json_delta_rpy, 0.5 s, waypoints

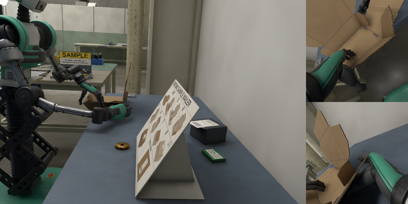R 551 -135 844, -15 94 -31, 96 21 18, 96, tips 15 -12 123, 21 106 124, 4 106 125, -12 106 122, -27 101 104. L 369 48 812, -5 1 -100, -100 8 5, 96, tips 15 8 122, 21 -113 119, 4 -120 117, -12 -113 119, -27 -106 101. Base. Camera 660 -1420 1232, 6 96 -26, 100 -5 6

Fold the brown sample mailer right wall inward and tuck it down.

{"right": {"position": {"x": -2.0, "y": 43.7, "z": 5.5}, "rotation": {"roll": -1.7, "pitch": 7.0, "yaw": 4.6}, "thumb": {"thumb_x": 0.9, "thumb_y": 0.8, "thumb_z": 0.5}, "index": {"index_x": -0.3, "index_y": 0.5, "index_z": 0.0}, "middle": {"middle_x": 0.0, "middle_y": -0.6, "middle_z": 0.0}, "ring": {"ring_x": 0.0, "ring_y": 1.0, "ring_z": 0.0}, "little": {"little_x": -1.2, "little_y": 3.8, "little_z": -1.6}}, "left": {"position": {"x": 4.7, "y": 0.0, "z": -5.5}, "rotation": {"roll": 1.2, "pitch": 7.9, "yaw": 0.5}, "grip": 0.64, "thumb": {"thumb_x": 1.0, "thumb_y": -30.0, "thumb_z": 2.0}, "index": {"index_x": -0.5, "index_y": 20.4, "index_z": 6.3}, "middle": {"middle_x": -0.4, "middle_y": 16.1, "middle_z": 4.9}, "ring": {"ring_x": 0.0, "ring_y": 2.2, "ring_z": 1.5}, "little": {"little_x": -0.7, "little_y": -1.9, "little_z": -1.4}}, "base": {"forward": 0.1, "left": 0.0, "turn_left": 0.0}}
